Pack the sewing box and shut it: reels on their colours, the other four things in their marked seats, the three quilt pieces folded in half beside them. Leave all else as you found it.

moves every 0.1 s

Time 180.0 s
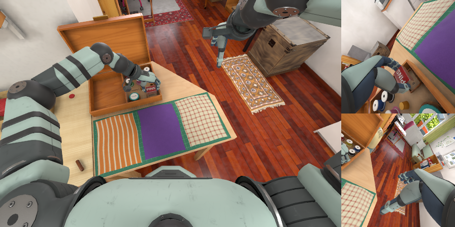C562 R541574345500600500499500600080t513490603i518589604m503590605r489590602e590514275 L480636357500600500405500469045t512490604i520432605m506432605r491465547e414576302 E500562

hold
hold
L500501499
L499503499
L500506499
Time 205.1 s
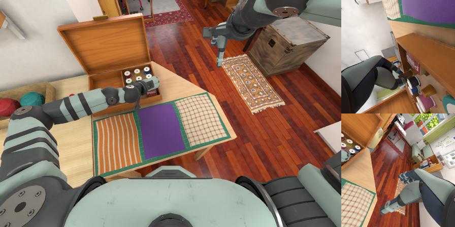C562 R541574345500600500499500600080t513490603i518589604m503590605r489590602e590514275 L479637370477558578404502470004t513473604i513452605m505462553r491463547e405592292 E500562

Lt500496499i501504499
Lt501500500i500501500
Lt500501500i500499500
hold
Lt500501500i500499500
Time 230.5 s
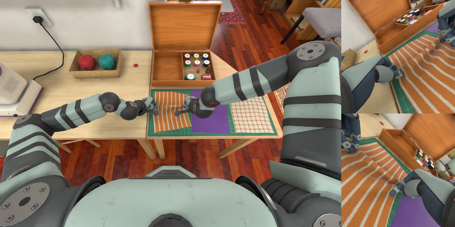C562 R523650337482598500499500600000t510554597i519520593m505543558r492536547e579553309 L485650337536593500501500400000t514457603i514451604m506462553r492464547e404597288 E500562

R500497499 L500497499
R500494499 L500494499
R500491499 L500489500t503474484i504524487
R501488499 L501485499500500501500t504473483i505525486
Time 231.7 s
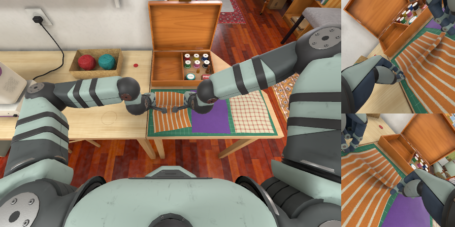C562 R522641336487599500498500600000t508547600i517529600m505541558r492536548e576544307 L485641336512599500501500400000t512464605i514453606m506463562r492466555e419581304 E500562

Rm500496502r500498505 Lt500496499i501506499
Rt503493503i500509504m500496502r500499505 Lt502483493i503516493m500500499r500500498
Rt503496502i500506503 Lt504473486i505525486m500500497
Rt503495502i500507503 Lt502482492i503517492r500500497
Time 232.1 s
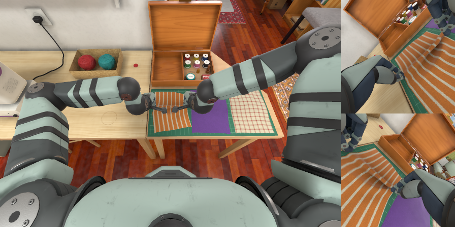C562 R522641336487599500498500600000t507542602i516536603m505537560r492534553e576544307 L485641336512599500501500400000t511462604i514456605m506463560r492466554e419581304 E500562

Rt504495502i501507503r500500501 Lt502492497i502507497m500500497
Rt503491503i501510503m500499503 Lt503498499i501502499m500500497r500500498
Rt502481504i501522505m499499515 Li500502499r500500498
Rt498464503i503538503m499521537r500500501 Lt501498498m500500497r500500498
Rt502459500i504545499m500542540 Li500503499m500500499r500499499
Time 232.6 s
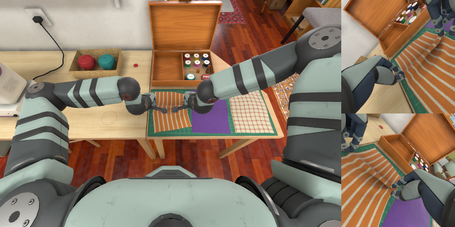C562 R522641336487599500498500600010t508524606i517555608m504537579r492534554e576544307 L485641335512599500501500400000t512463604i515455605m506463557r492466551e419581304 E500562

Rt503468498i504532497m501551527r500500502
Rm501536508 Lt501497499m500500501
Rt502490498i501508497m501517500 L500499499
Rt501495499m500506499
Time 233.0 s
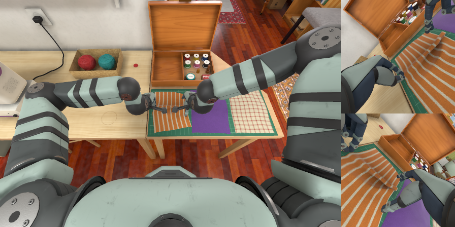C562 R522641336487599499498500600080t511492604i521586605m505588605r492534556e576544307 L485641335512599500501500400000t511464603i515455605m506463557r492465550e419581304 E500562

Rt501497499i499503499
Rt501499500
Rt501500500
Lt501501500i500497501m500501503
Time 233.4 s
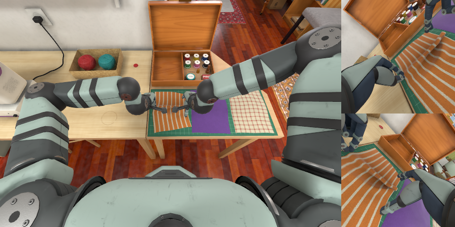C562 R522641336487599500498500600080t512489603i520589604m505590605r492534556e576544307 L485641336512599500501500400000t512464603i515455605m506463557r492465550e419581304 E500562

Lt500515503i500486503m499502516r500500501
Lt499530503i500469502m498483539r500501502
Lt501539500i504461497m499454543r500501504
Lt501534497i505471496m501452531r500501504
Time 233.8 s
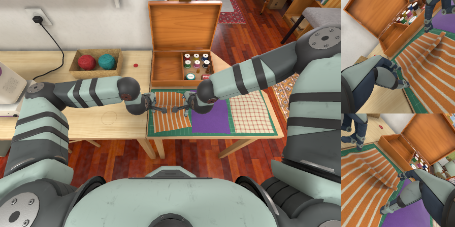C562 R522641336487599500498500600080t512489603i520589604m505590605r492534556e576544307 L485641336512599500501500400039t511490607i515426608m504449596r492466553e419581304 E500562

Li505485496m502463509r500500503
Li503493498m501482500
Li501497499m500492499
Li500499500
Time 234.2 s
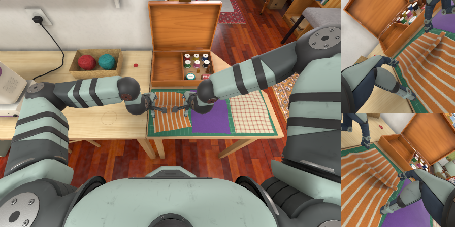C562 R522641336487599500498500600080t512489603i520589604m505590605r492534556e576544307 L485641336512599500501500400080t512510603i520410604m505411605r492466555e419581304 E500562

Rt500506501i500499500m500498500 Lt500499500i500504501m500501500
R500499500500500501500t500510501i500495501m500495500 L501500499501500500500t500496501i500508501m500505500
R501500502500499502500t500512501i500492501m500492500 Lt500492501i500510501m500509500e500496501
R501501503500499503500t500511500i500491500m500490500 L503501500502500500500t500490501i500510500m500511500
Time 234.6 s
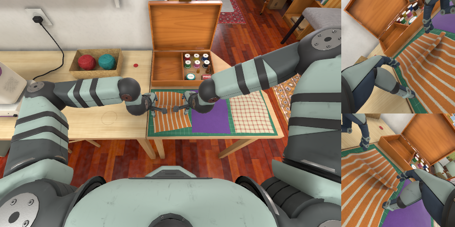C562 R522641337486599499497500600070t513500604i520582605m505583605r492534556e577545307 L485641336512599501501501400073t513505604i520420605m505417605r492466555e419580304 E500562

R501501504500499504500t500511500i500490500m500489500 L504501501503500500500t500489500i500510500m500511500e504495502
R501500505501498503500t500507500i500490500m500489500 L503502500t500489500i500510500m500511500e503494502
R502500504501498503500t500507500i500490500m500489500 L503501500502500500500t500495500i500505500m500505500e504493502
R501500503500499503500t500505500i500495500m500495500 L502501500502499500500t500495500i500503500m500505500e505495502
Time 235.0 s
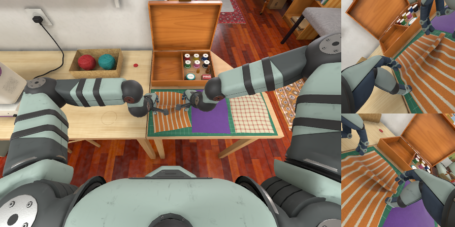C562 R522641339481598500495500600049t513509604i520571605m505571605r492534556e582547306 L486642336512599504501504400052t513494604i520430605m505428605r492466555e421578305 E500562

R500500502i500495500m500495500 L501500500t500496500m500502500e503495502
R500500500500500501500t500504500i500498500m500499500r500500499 L501500499t501485499i499507500m500507499r500500498
R500500499t501514498i499493500m500493499r500500498 Lt500499500i500501500m500501500r500501500
Rt500501500i500498500m500498500r500499500 Lt500501500r500500501
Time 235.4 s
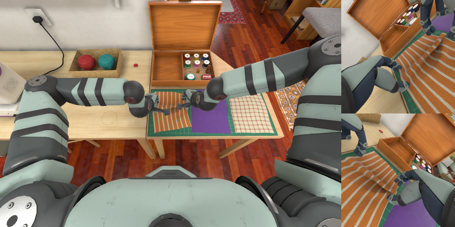C562 R522641339479598499495500600033t513519604i520565605m505565605r492534555e584548305 L487642337512599505502505400041t513486604i520434605m505432605r492467555e422576306 E500562

Rt500497500r500500501 Lm500498500r500500501
Rr500500501 Lt500502500
hold
hold
R500501499 L500502499
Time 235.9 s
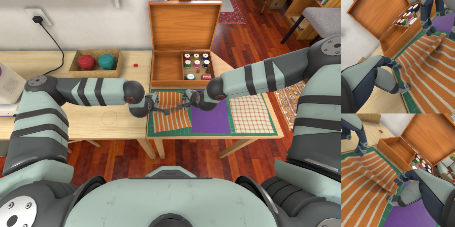C562 R522641339479598499495500600039t513514604i520565605m505565605r492534556e584548305 L487642337512599505502505400045t513490604i520432605m505431605r492466556e422576306 E500562

R500503499 L500504499e500498500
R500505500500499500500 L500506499e500497501
R499506500 L500507499501501500500e499497500
R500508499 L500509498e499502499
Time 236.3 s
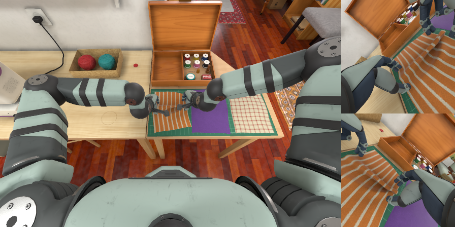C562 R522644340479598499494500600039t513513604i520565605m505565605r492534556e584549306 L487645337512599505502505400045t513490604i520432605m505431605r492466556e422575306 E500562

R500508499 L499509499e497505499
R500507499 L500508499e498507499
R500505499 L500507499e498507499
R500504499 L500505499
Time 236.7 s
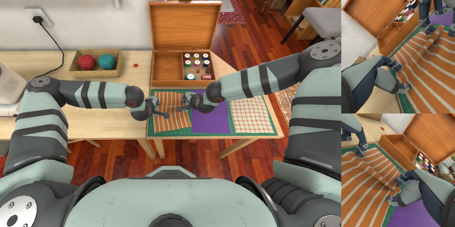C562 R522647340479598499494500600039t513513604i520565605m505565605r492534556e583552307 L487649337512599506501506400045t513490604i520432605m505431605r492466556e421578306 E500562

R500503499 L500503498
L500503498
hold
hold
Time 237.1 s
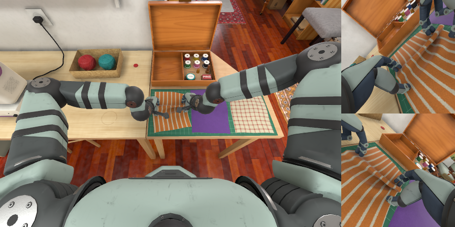C562 R522648340480598499494500600039t513513604i520565605m505565605r492534556e583553307 L487649337512599506501505400045t512490604i520432605m505431605r492466556e421578306 E500562

R500501499t500504500i500497500m500497500 L500502499t500496500i500503500m500503500
R500502499t500505500i500495500m500495500 L500501498t500495500i500505500m500505500
Ri500495500 Li500505500
Rt500504500i500495500m500495500 Lt500495500i500505500m500505500
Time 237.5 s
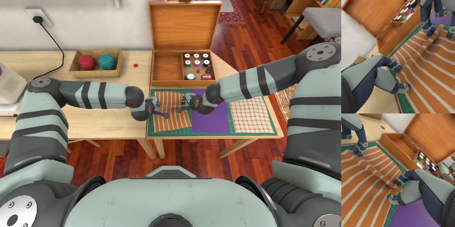C562 R522649340479598499494500600030t513518604i520560605m505561605r492534556e583553307 L487649337512599505501505400040t512488604i520437605m505436605r492466556e421578306 E500562

Rt500503500i500495500m500495500 Li500505500m500505500
Rt500503500i500495500m500495500 Li500505500m500505500
Rt500503500i500495500m500495500 Lt500495500i500505500m500505500
Rt500503500i500495500m500495500 Li500506500m500505500
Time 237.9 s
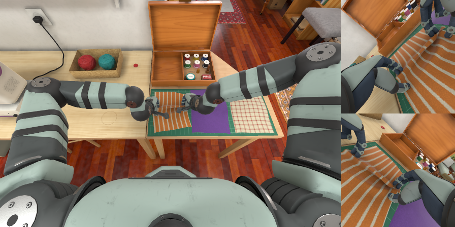C562 R522649340479598499494500600021t513521604i520554605m505555605r492534556e583553308 L487649337512599505501505400033t512488604i520443605m505442605r492466556e421578306 E500562

Rt500503500i500495500m500495500 Lt500494500i500506500m500505500
Rt500504500i500495500m500495500 Li500506500m500505500
Rt500504500i500495500m500495500 Lt501497500i500506500m500505500
R500500500t500504500i500494500m500495500 Lt501498500i500506500m500505500
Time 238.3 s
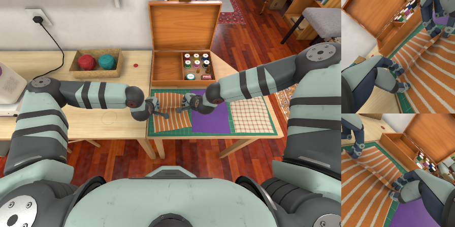C562 R522649340479598499494500600010t513525604i520548606m505549605r492534556e583553308 L487649337512599505501505400026t512488605i520450606m505448605r492466556e421578306 E500562

Rt500504500i500494500m500495500 Li500506500m500505500
Rt500504500i500494500m500495500 Li500506500m500505500
Rt499504500i500494499m500495500 Li500507499m500505500
Rt499504500i500494498m500495499 Li500507499m500505500
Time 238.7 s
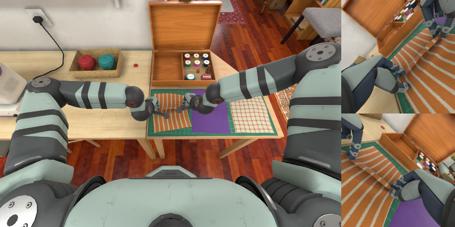C562 R522649340479598499494500600000t513529604i521542605m505543606r492534556e583553308 L487649337512599505501505400020t512488605i520458606m505454605r492466556e421578306 E500562

Rt500504500m500494499 Li500506498m500505500
Rt500505500 Lm500505500
Rt500507500 Lm500505500
Rt500506499i498499500m500498499 Lt500493499m500501499
